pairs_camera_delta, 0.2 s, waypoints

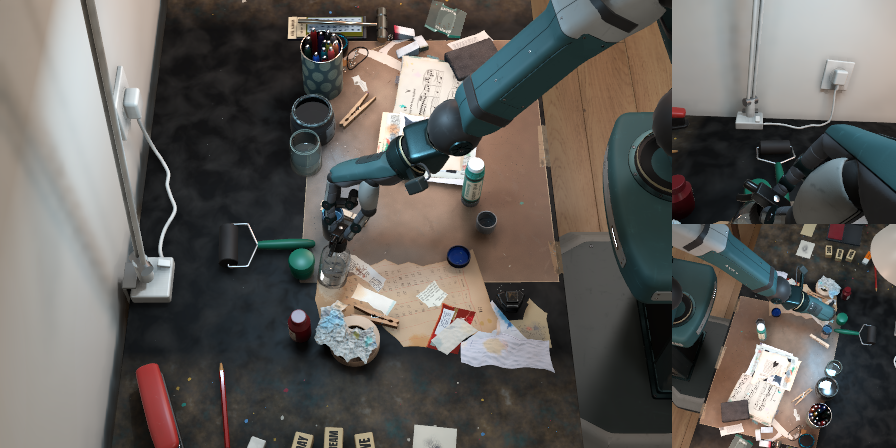R 7 5 1489, -23 85 48, -89 -39 25, 3, tips 15 33 124, 16 58 126, 7 45 63. Camera 1384, -2 -51 -86

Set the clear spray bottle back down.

position x=-1 y=+2 z=+0 rotation rx=+0.1 ry=+0.1 rz=-0.1 grip=-3 thumb thumb_x=+1 thumb_y=+8 thumb_z=-3 index index_x=+1 index_y=-9 index_z=-3 middle middle_x=+0 middle_y=+0 middle_z=+0
